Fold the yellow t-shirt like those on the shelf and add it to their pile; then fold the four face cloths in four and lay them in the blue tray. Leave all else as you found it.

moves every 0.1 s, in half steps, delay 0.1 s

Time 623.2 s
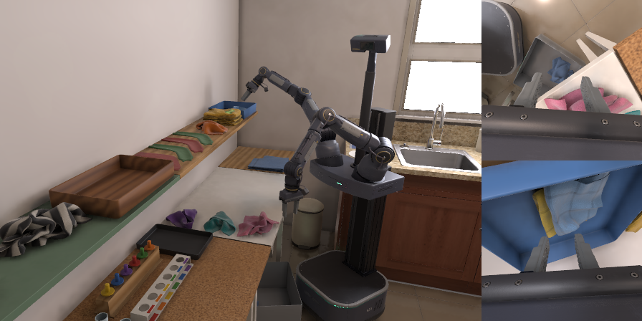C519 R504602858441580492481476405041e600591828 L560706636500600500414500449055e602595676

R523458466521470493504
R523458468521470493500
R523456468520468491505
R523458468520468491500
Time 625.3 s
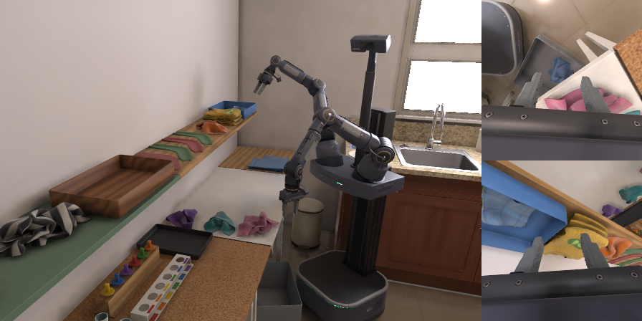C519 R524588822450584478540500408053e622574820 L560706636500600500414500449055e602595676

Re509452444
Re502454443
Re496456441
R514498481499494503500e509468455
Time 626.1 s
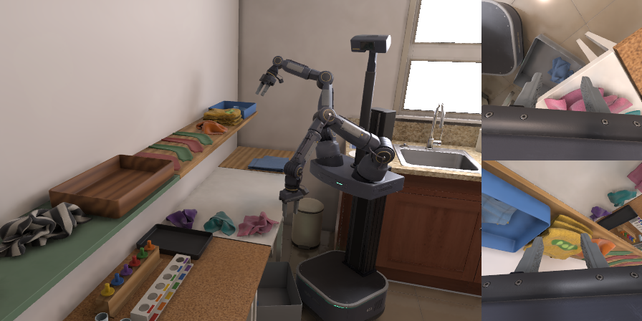C519 R529591810452583472552501414053e630564807 L560705636500600500414500449055e602595677

R513562418509472492500
R512562417509472492500
R513562418509472492500
R514562420509472492500
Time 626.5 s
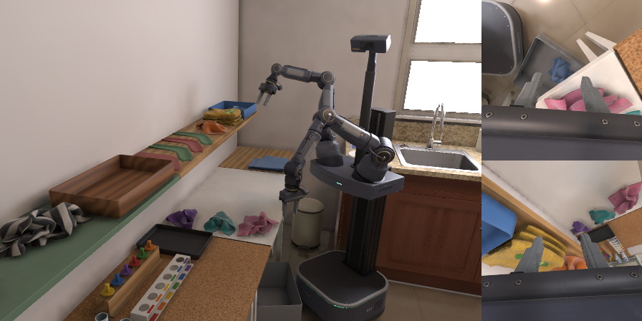C519 R531604793463588470568503426053e630564807 L560706636500600500414500449055e602595677

R514562420510472493500
R514562420510472493500
R515562422509472492500
R514562420509472492500
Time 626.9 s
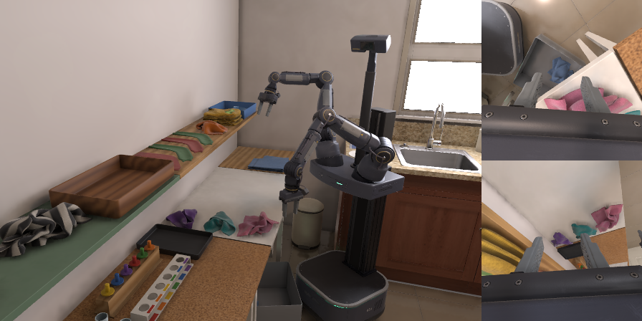C519 R533619775476592470582503443053e626562804 L560706636500600500414500449055e602595677

R512562421508474492500
R512562421508474492500
R513562423509472492500
R513560423510472493500
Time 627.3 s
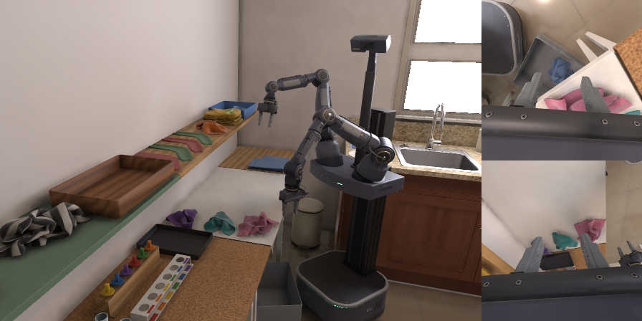C519 R535632759487595473592501461053e618558797 L560706636500600500414500449055e602595677

R513560423510474493500
R511562424508474494500
R508564423507474497500
R505568420509474501500
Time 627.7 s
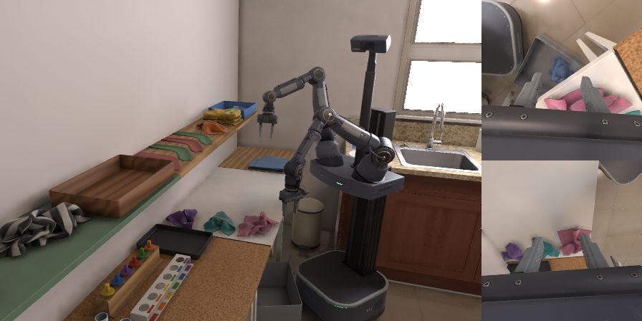C519 R536644745494597477597500476053e608555782 L560706636500600500414500449055e602595677

R504570418508474503500
R503568420508474503500
R502568423507476501500e450510404
R502568423507476501500
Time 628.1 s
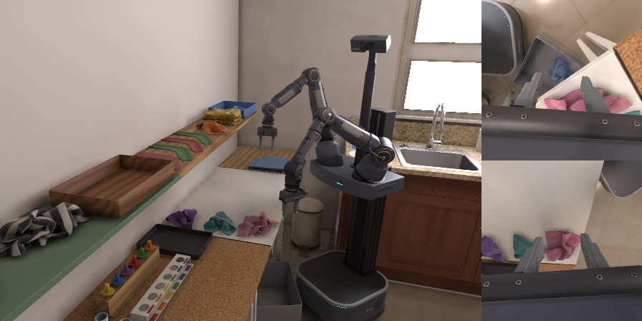C519 R536659729497598482600502494053e597555763 L560706636500600500414500449055e602595677

R501566421507474501500
R503568420507474501500
R502568423507476501500
R503570420508474503500
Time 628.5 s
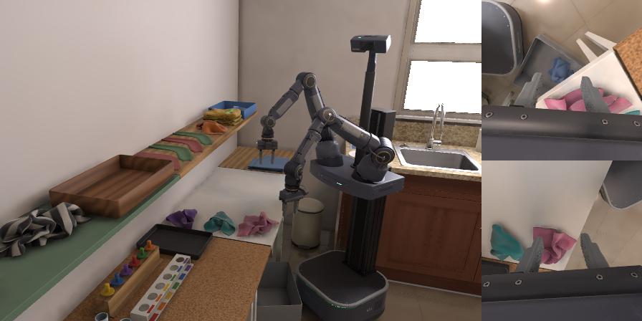C519 R536673713500599487599502512053e588560745 L560706636500600500414500449055e602595677

R501568421508474503500
R501568421507474501500
R501568421507476501500
R502568423507476501500
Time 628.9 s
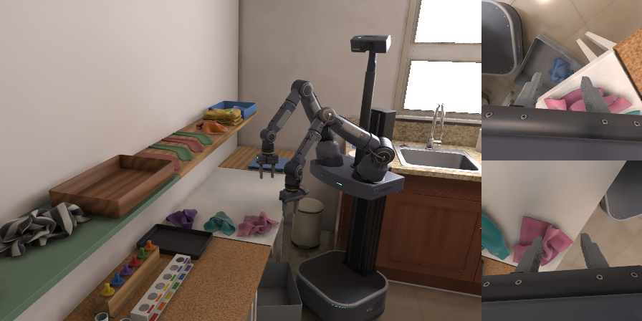C519 R536688697501600493595501530053e580570729 L560706636500600500414500449055e602594677

R501568421507474501500
R501568421507474501500
R499568422508474503500
R500554439505480502500
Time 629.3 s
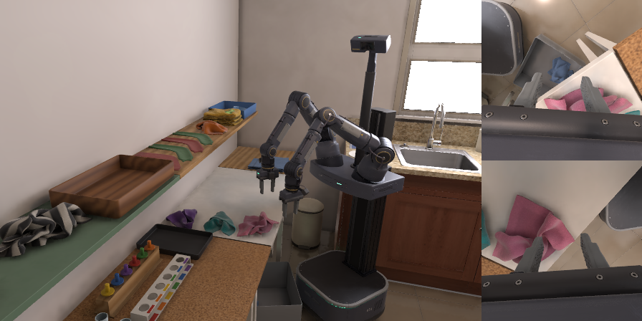C519 R536704679501600500587500549053e576584713 L560706636500600500414500449055e602594677

R502528469503490501500
hold
hold
hold
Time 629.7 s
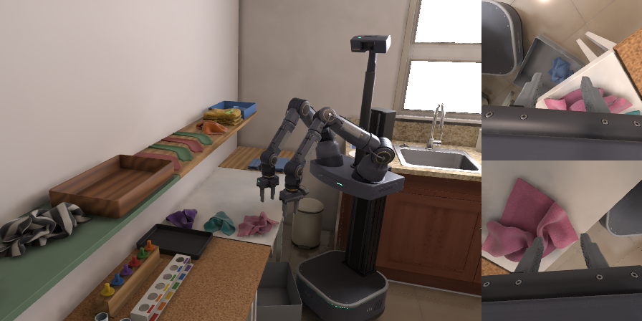C519 R536706676500600500586499551053e576588710 L560706636500600500414500449055e602594677

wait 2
R502498504
hold
R501498502
hold
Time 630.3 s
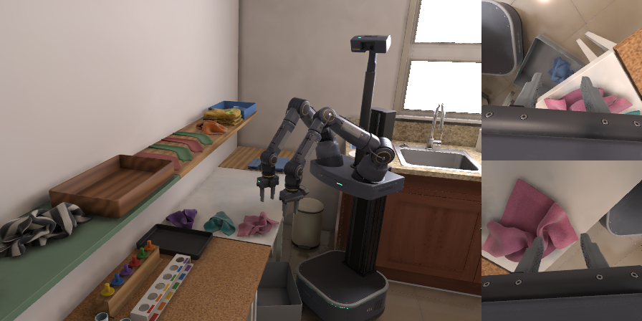C519 R536706677500600500586500551053e575588710 L560706636500600501414500449055e602594677

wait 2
B501506496
B503516490
R502498499 B506528482
L505500496500500500500 B509538475
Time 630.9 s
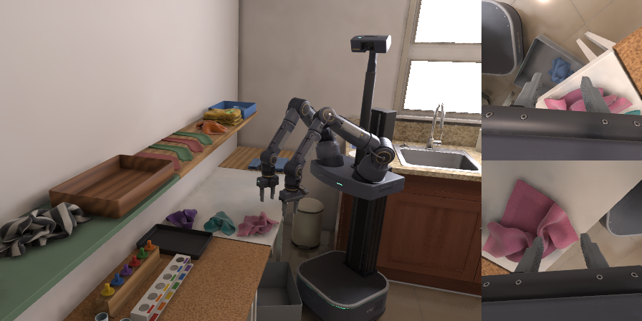C519 R536706675500600500587500549053e577588707 L560705633500600500413500451055e603595673

B511548469
L502498499 B513556463
B514562459
B516566456
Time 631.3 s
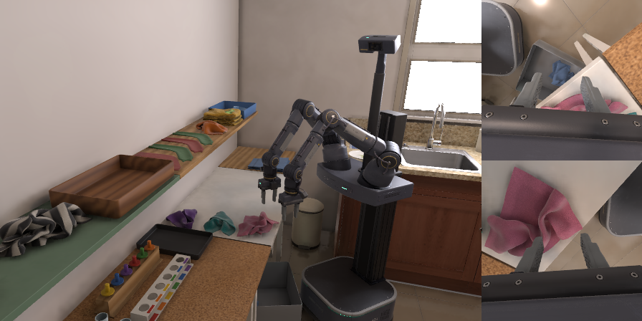C519 R538706668500600500591500541053e582588694 L558705624500600500409500458055e604595658

B516568455
B517569455
B516566457
B515562459
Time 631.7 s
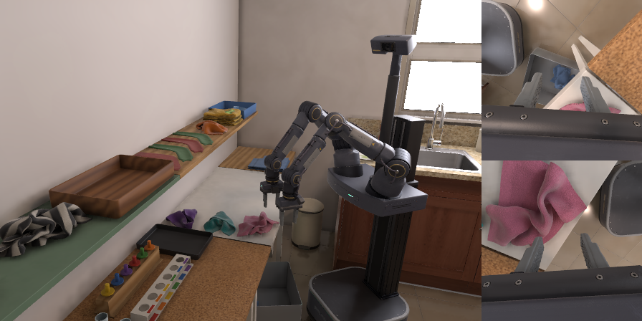C519 R540706656500600500596500529053e587588677 L554705610500600500405500470055e604595639

B512555464
B510547469
B509538475
B507528481
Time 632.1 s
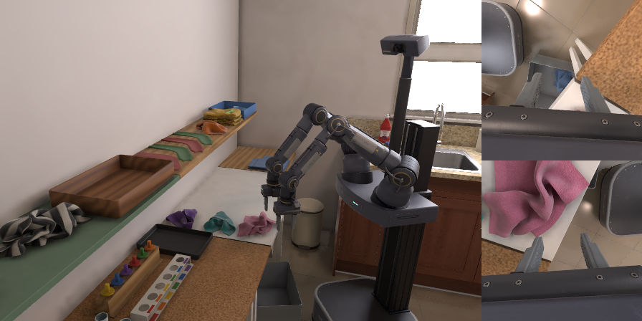C519 R540705647500600500598500519053e589588665 L550705600500600501402500481055e603594625

B504517488
B501507496
B501504499
B502507499
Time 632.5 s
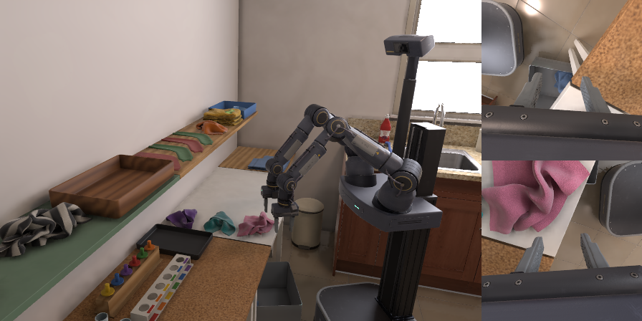C519 R540706645500600500599500517053e589588662 L548705598500600500401500483055e602594622

B504512497
B505518496
B507523494
B509527493
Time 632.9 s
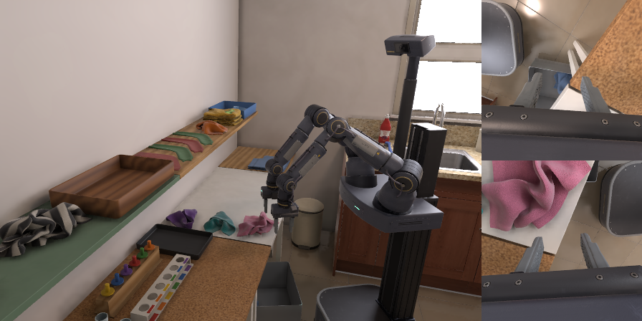C519 R539706641501600500599499516053e588588656 L547706594500600500401500484055e601595615

B510530492
B512535491
B513539491
B515544490
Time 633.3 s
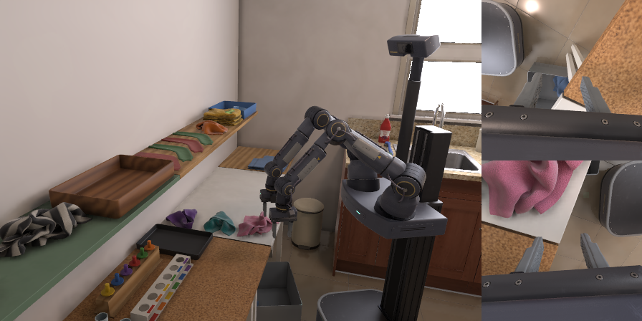C519 R537706629500600500599500513053e586588644 L543705581500600500401500486055e598595603

B515547489
B517552487
B518555486
B519558485
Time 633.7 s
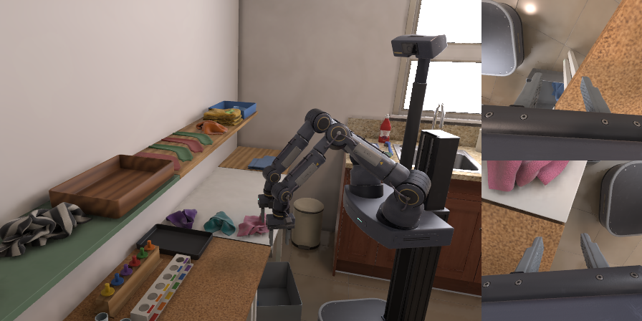C519 R533706612500600500600500510053e583588625 L538705564500600500401500490055e593595584

B520560485
B521563485
B522565484
B523568483
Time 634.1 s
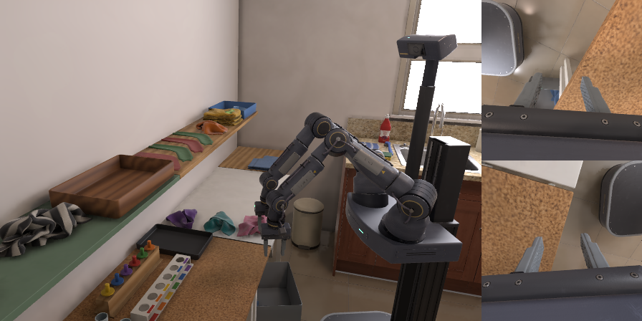C519 R527706592500600500600500505053e578588603 L530705544500600500400500494055e587595561

B524571482
B524572483
B525573482
B526575481
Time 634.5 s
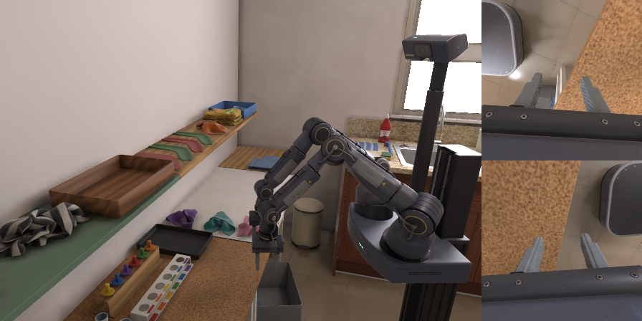C519 R521706572500600500600500501053e571588578 L522706524500600500400500499055e577595535

B526576481
B525575482
B526577481
B525574481
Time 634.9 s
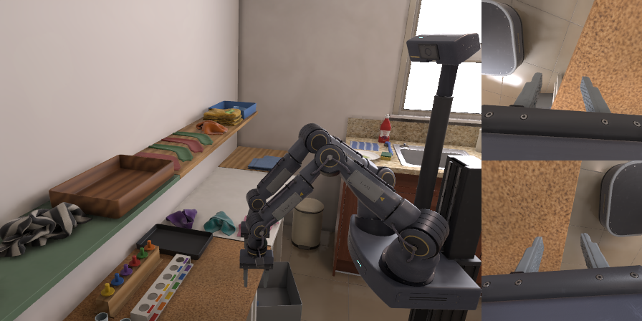C519 R511706545500600500600500495053e562588551 L509706497500600500400500505055e566595509

B525575481
B525576481
B525575482
B525573483
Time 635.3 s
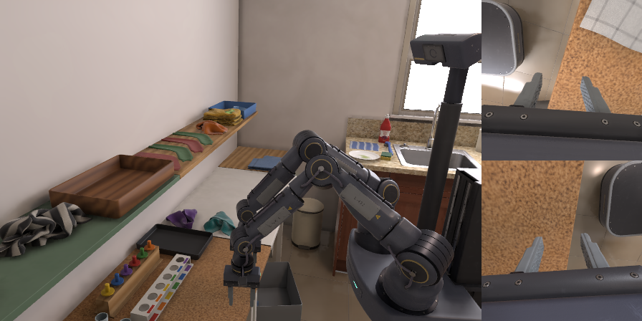C519 R501706522500600500599500490053e553588525 L496705474500600500401500510055e554594483

B524570483
B523569483
B522567483
B521564484
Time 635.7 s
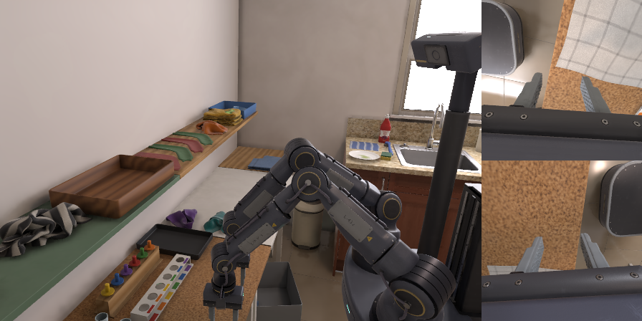C519 R491706504501600500599499485053e542588502 L485706456500600500401500514055e542594459

B521562484
B520558486
B519556486
B517552487
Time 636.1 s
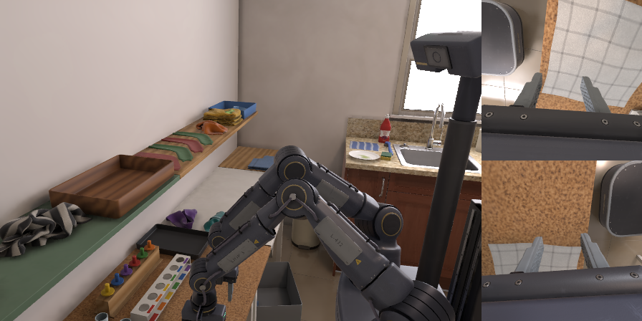C519 R481706486501600500598500481053e532588482 L472706438500600500402500518055e530594440

B516549488
B515544490
B514541490
B512537491
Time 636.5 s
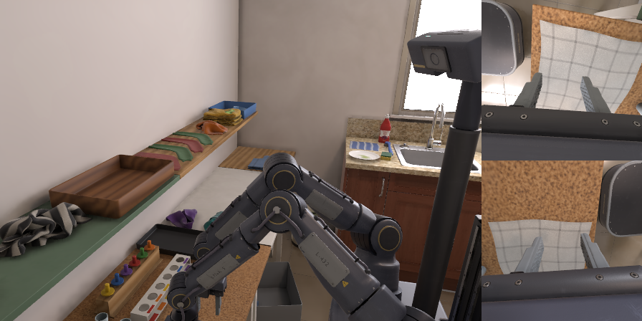C519 R472706471501600500597500478053e524588467 L461706424500600500402500522055e520594425

B510532492
B509529493
B508523494
B506519495
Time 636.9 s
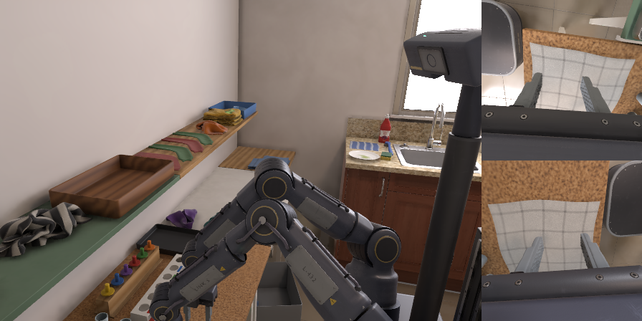C519 R467706463500600500597500476053e518588458 L456705416500600500403500524055e514594416

B505514496
B503510498
hold
hold
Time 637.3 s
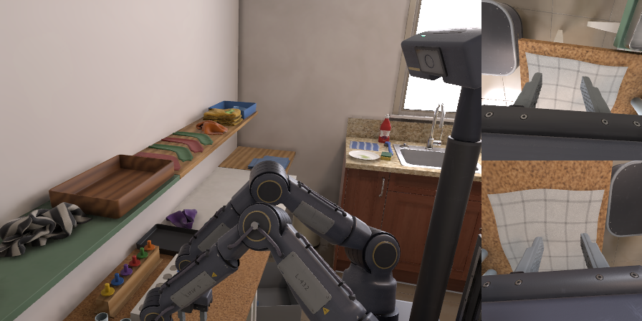C519 R464706459501600500597499475053e516588455 L453706413500600500403500525055e512594412

hold
hold
hold
hold
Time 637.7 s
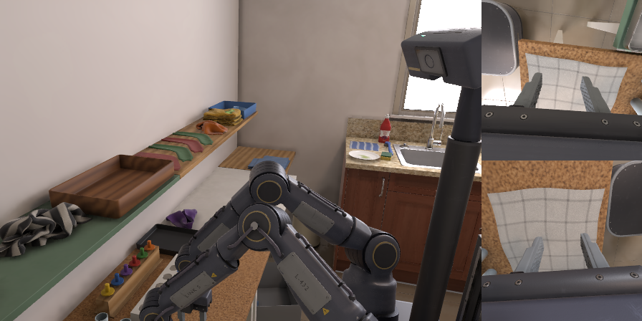C519 R465706460500600500597500475053e516588455 L453705413500600500403500525055e512594412

Le488492483
Le476480460
Le468476444
Le467480442
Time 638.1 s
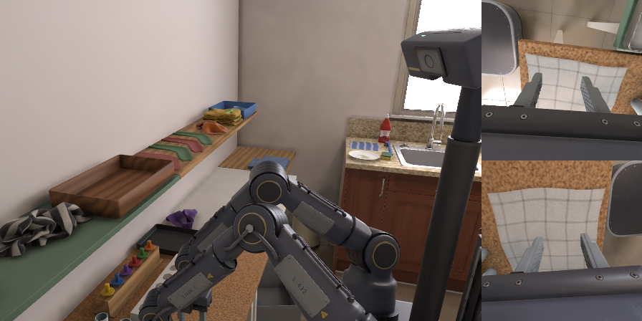C519 R465706459500600500597500475053e516588455 L453706413500600500403500525055e508591406

Le467484442
Le467488442
Le467492442
Le469498443
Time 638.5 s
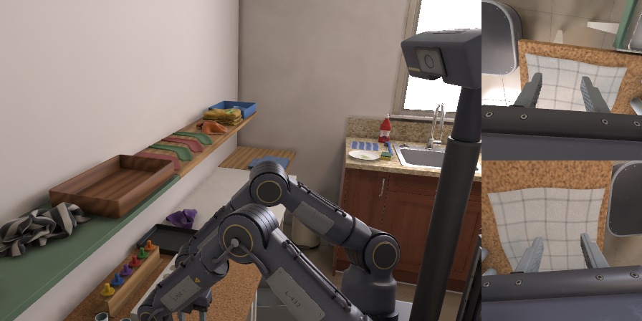C519 R465706460500600500597500475053e516588455 L453705413500600500403500525055e502588394

Le470502445
Le469506443
L504494498500498500500e473504442
L509470490507486501500e491482439
